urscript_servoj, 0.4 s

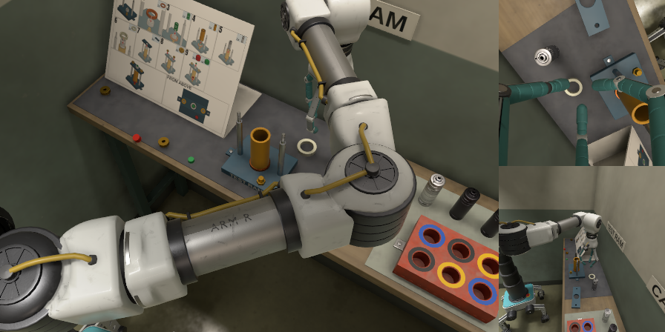R joints 101 63 -101 93 95 -88 -75, 581 -446 180, -1 1 -100, -25 97 1, 33, tips 0 -25 198, 19 11 198, -19 11 197. Torso joints 427. Base. Camera -74 -487 938, 54 17 -82, 29 -96 0
servoj([1.7667, 1.1010, -1.7680, 1.6258, 1.6568, -1.5421, -1.3039])
rq_move(206)
set_thumb([0.000, -0.025, 0.198])
set_index([0.019, 0.011, 0.198])
set_middle([-0.019, 0.011, 0.197])
set_torso([0.427])
set_base([0.000, 0.000, 0.0000])

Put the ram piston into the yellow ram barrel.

servoj([1.7172, 1.0718, -1.8213, 1.3923, 1.6520, -1.4573, -1.5110])
rq_move(188)
set_thumb([0.000, -0.029, 0.199])
set_index([0.026, 0.015, 0.199])
set_middle([-0.025, 0.014, 0.199])
set_torso([0.425])
set_base([0.000, 0.000, -0.0001])
